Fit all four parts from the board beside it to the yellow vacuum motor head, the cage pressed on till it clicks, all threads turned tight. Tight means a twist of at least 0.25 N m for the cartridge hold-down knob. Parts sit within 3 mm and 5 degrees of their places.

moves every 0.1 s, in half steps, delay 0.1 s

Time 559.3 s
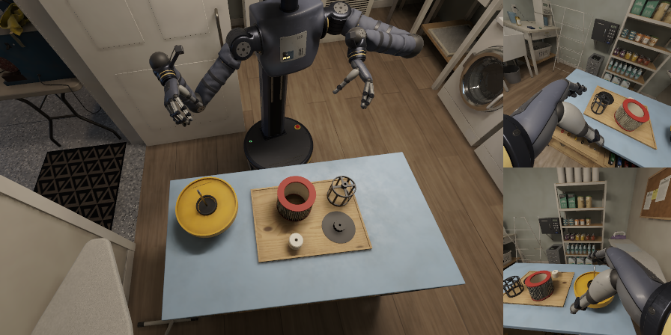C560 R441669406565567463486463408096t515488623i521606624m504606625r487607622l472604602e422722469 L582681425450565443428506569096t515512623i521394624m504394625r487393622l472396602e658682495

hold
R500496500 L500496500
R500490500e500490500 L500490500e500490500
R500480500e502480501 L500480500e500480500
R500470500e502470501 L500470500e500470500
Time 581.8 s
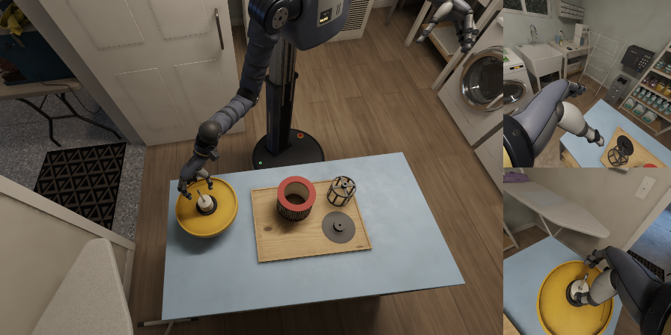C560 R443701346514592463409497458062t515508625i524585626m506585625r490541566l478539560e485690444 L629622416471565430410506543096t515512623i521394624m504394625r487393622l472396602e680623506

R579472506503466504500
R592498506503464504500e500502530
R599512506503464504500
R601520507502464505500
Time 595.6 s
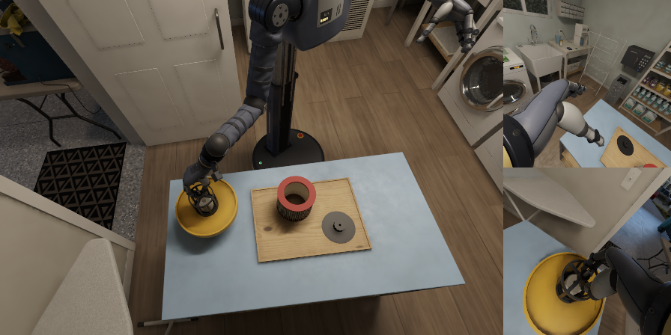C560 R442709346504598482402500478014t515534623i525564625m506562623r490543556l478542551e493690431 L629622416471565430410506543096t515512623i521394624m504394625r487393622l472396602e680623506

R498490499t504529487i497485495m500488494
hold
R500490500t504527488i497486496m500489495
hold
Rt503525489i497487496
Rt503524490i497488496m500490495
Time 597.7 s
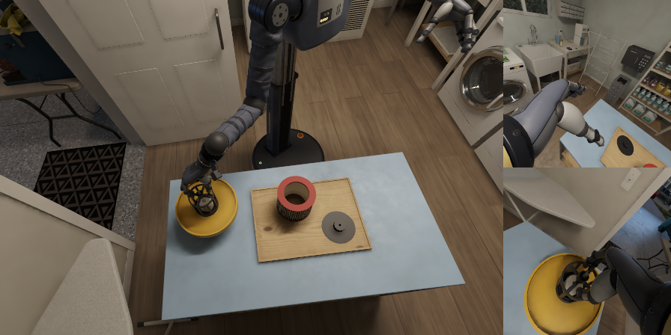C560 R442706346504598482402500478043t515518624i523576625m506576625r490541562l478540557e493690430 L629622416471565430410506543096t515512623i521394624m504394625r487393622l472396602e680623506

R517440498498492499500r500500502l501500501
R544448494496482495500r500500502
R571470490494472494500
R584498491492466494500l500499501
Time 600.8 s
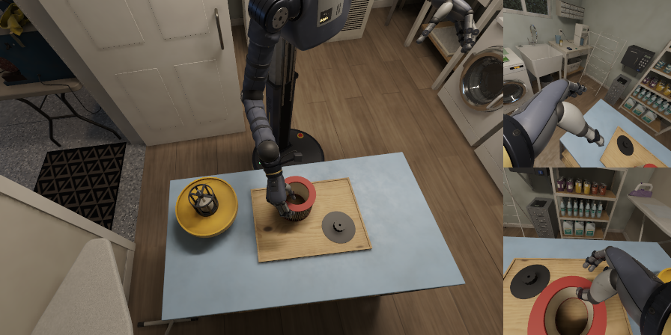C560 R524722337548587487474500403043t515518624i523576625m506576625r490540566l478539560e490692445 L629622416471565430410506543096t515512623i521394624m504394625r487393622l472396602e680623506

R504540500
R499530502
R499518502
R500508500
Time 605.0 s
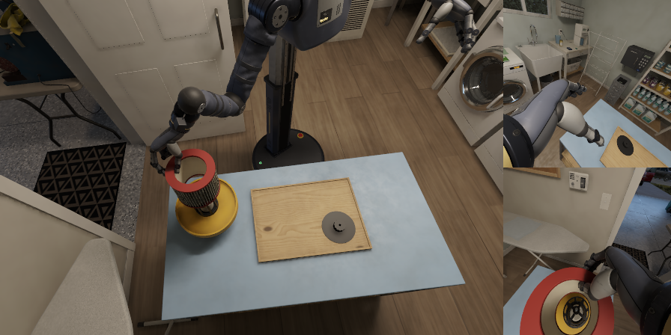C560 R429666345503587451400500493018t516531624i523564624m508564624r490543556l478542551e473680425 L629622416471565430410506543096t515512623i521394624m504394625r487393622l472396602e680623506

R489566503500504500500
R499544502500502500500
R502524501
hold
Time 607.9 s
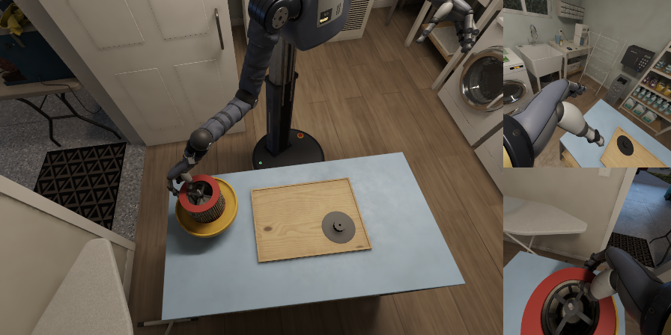C560 R427709347505587451400504497018t516531623i523564624m507564624r490543556l478542551e485690440 L629622416471565430410506543096t515512623i521394624m504394625r487393622l472396602e680623506

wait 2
Rt502521492i500491497m498490496
Rt500501500i500500501m500499500
Rt500499500i500501500m500501500
Rt500498500i499503500m501503500
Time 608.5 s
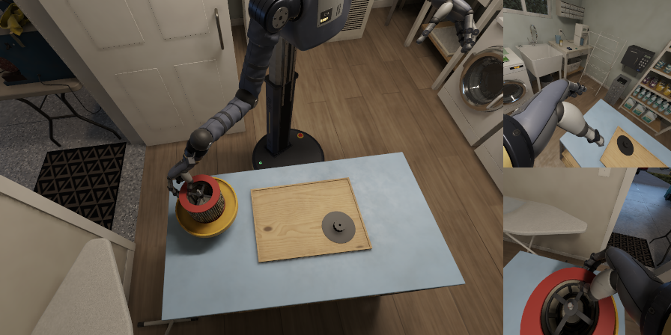C560 R427709347505587451400504497021t517530624i523565625m507565624r490543556l478542551e485690440 L629622416471565430410506543096t515512623i521394624m504394625r487393622l472396602e680623506

Rt499497500i499503500m501504500
Rt498490500i500509500m500508500r500499502l500499501
R500504500t497484500i501512500m499512501r501497503l501498505
Rt496482500i501508500m499508501r500499505l500499503
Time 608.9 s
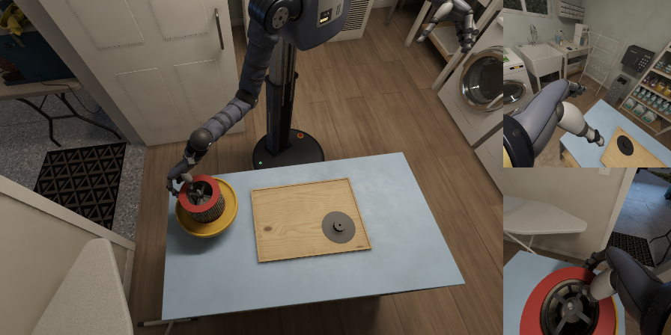C560 R427710347506587451400505497031t518526624i523572625m508572624r490542557l478541552e485690440 L629622416471565430410506543096t515512623i521394624m504394625r487393622l472396602e680623506

Rt495484500m499504501r500499503l501498505
Rt494488500r500501505l501499504
R503496504t493490500r500499505
R503484504r500499505
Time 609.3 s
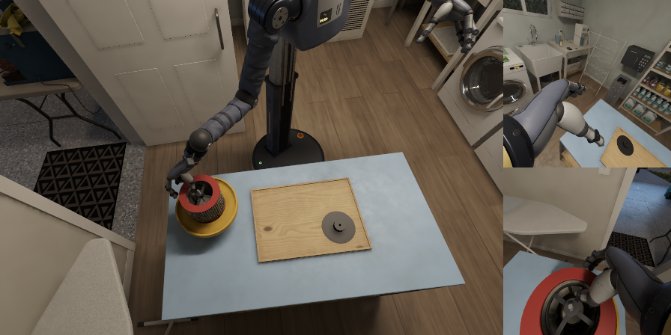C560 R426710346506587451400505497049t519514624i523578625m506578625r490541562l479539558e485690440 L629622416471565430410506543096t515512623i521394624m504394625r487393622l472396602e680623506

R508464502502498501500t492494500r500500502l500500501
R514440499501494503500t499504500r500500501l500500501
R538440493503486504500t502507501e487494500
R567456489505474507500t503508501
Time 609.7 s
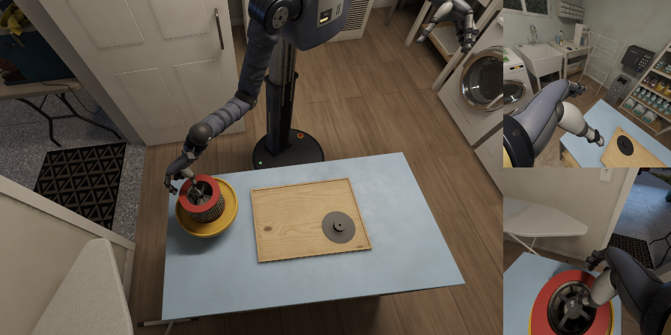C560 R429701347506587452400504494053t512509624i523578625m506578625r490540566l479539559e484689439 L629622416471565430410506543096t515512623i521394624m504394625r487393622l472396602e680623506

R590484485506466510500t503503500
R598510482506464510500t502502500
R600524483504464509500
R600528483504464509500
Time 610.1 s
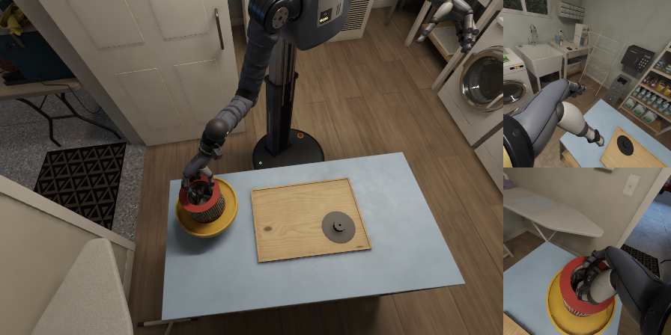C560 R449699344511590458405498470047t515516624i523578625m506578625r490540566l479539559e485690442 L629622416471565430410506543096t515512623i521394624m504394625r487393622l472396602e680623506

R600528483506462510500
R597528484507462508500e503502515
R599528485505464507500e501502510
R602534484507464508500e506502506
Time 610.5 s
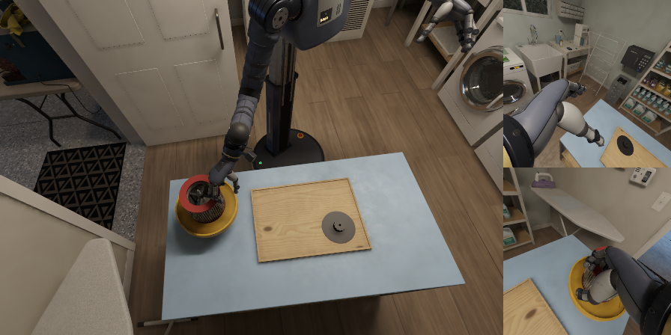C560 R471705341515593466417493445047t515516624i523578625m507578625r490540566l479539559e488691446 L629622416471565430410506543096t515512623i521394624m504394625r487393622l472396602e680623506

R599530481506464510500e506502497
R599528481504464509500e505500491
R600528483504464509500
R599526485507464508500
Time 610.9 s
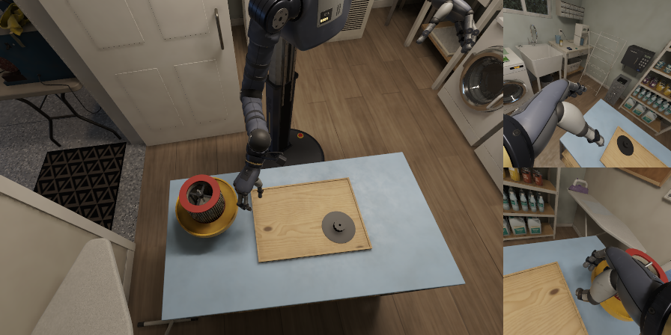C560 R493712337516595474436489424046t515516624i523578625m506578625r490540566l479539559e489692446 L629622416471565430410506543096t515512623i521394624m504394625r487393622l472396602e680623506

R600526483507464508500
R600526483504462509500
R600528483504462509500
R600528483506464510500
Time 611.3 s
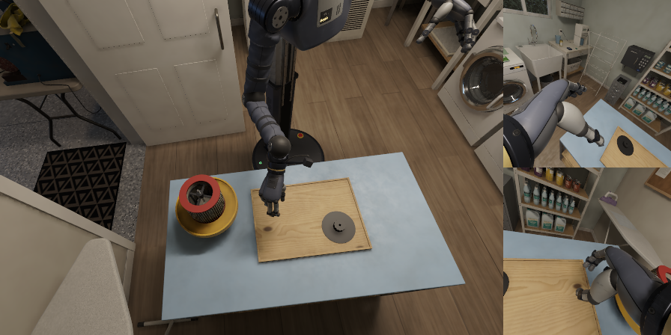C560 R515718334514597482460489409046t515516624i523578625m506578625r490540566l479539559e492692441 L629622416471565430410506543096t515512623i521394624m504394625r487393622l472396602e680623506

R602528484506464510500
R602528484507464508500
R600526483505464507500
R600526483504464509500
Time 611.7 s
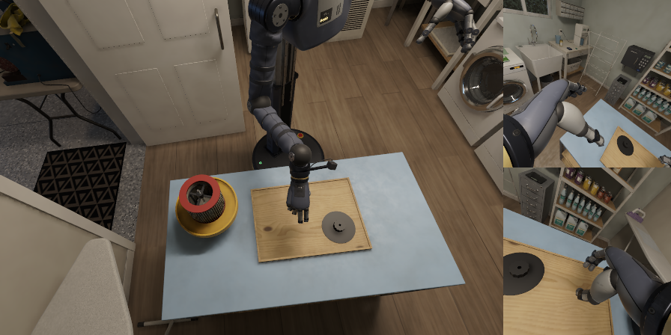C560 R537724331510599491487492401046t515516624i523578625m506578625r490540566l479539559e497691432 L629622416471565430410506543096t515512623i521394624m504394625r487393622l472396602e680623506

R602528484506464510500
R602528484506464510500
R596526486505466507500
R586522487503470506500
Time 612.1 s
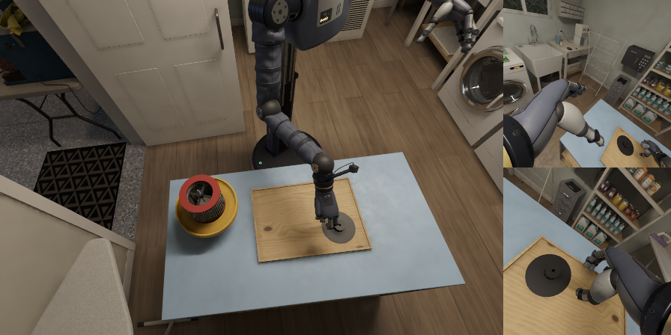C560 R559731328504600497515496401046t515516624i523578625m506578625r490540566l479539559e506688421 L629622416471565430410506543096t515512623i521394624m504394625r487393622l472396602e680623506

R567516490503476506500
R542510493503484504500
R522506496500492500500
hold
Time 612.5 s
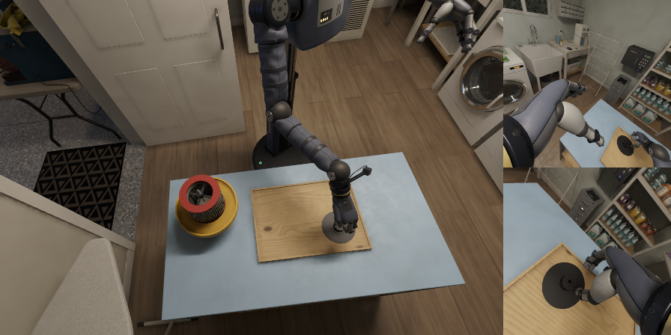C560 R572734326500600500531500405046t515516624i523578625m506578625r490540566l479539559e515684414 L630622416471565430410506543096t515512623i521394624m504394625r487393622l472396602e680623506

R502500501
R500500500500500500500
R500500500
hold
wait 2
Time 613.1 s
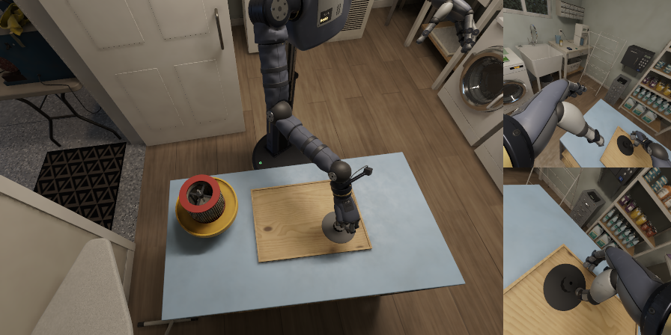C560 R573734326500600500531499405046t515516624i523578625m506578625r490540566l479539559e516683413 L629622416471565430410506543096t515512623i521394624m504394625r487393622l472396602e680623506

R499510502t500494500i500506500m500506500
R500524500
R502548501
R502566501
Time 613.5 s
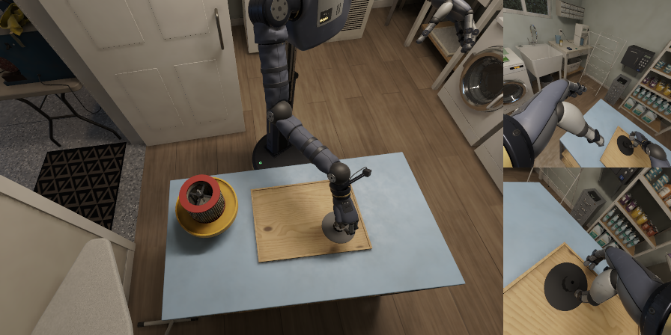C560 R573738326501600500531499405056t515511624i523583625m506583625r490540566l479539559e516683413 L629622416471565430410506543096t515512623i521394624m504394625r487393622l472396602e680623506

R502568501t500499500
R501560498
R500544500
R499528502500500500500
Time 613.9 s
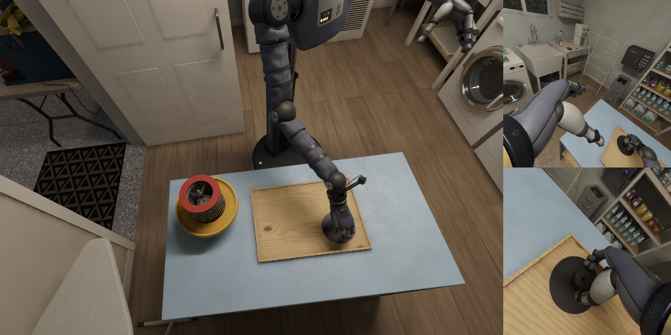C560 R573752326500600500531500405058t515510624i523583625m506584625r490540566l479539559e520683413 L629622416471565430410506543096t515512623i521394624m504394625r487393622l472396602e680623506

R500512500
R500504500
hold
hold
hold
